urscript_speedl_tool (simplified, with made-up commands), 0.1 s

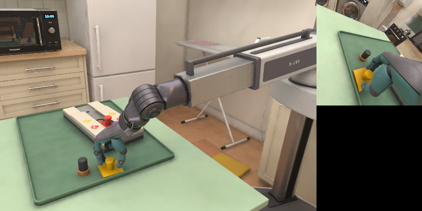R -131 433 609, 0 100 0, -93 0 36, 40, tips 15 20 122, 24 75 123, 6 75 123, -9 31 78, -19 32 70. Camera 470, 1 38 92, 100 -2 0

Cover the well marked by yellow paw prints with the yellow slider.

speedl(in_tool([-0.005, 0.004, -0.007, 0.00, 0.00, 0.00]), a=5)
rq_move(183)
set_thumb([0.000, 0.030, 0.000])
set_index([0.000, -0.031, 0.000])
set_middle([0.000, -0.033, 0.000])
set_ring([0.000, 0.000, 0.000])
set_little([0.000, 0.000, 0.000])
